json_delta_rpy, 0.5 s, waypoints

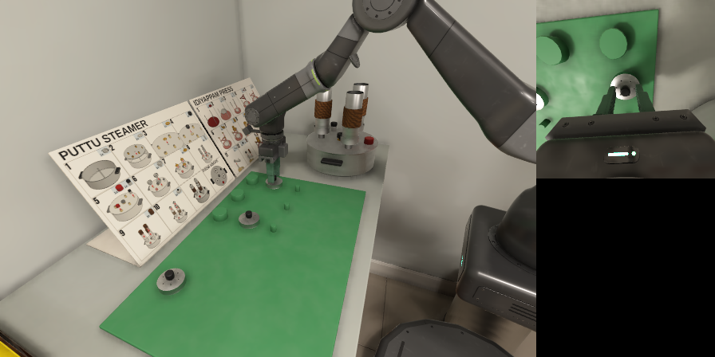R 697 3 42, -1 0 -100, 22 -97 0, 35. Base. Camera 254 604 468, 53 -68 -50, -80 -59 -4

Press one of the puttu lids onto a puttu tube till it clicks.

{"arm": {"position": {"x": -0.2, "y": 0.0, "z": -5.0}, "rotation": {"roll": 0.1, "pitch": -0.5, "yaw": 0.0}, "grip": 0.00}, "base": {"forward": 0.0, "left": -0.1, "turn_left": 0.0}}
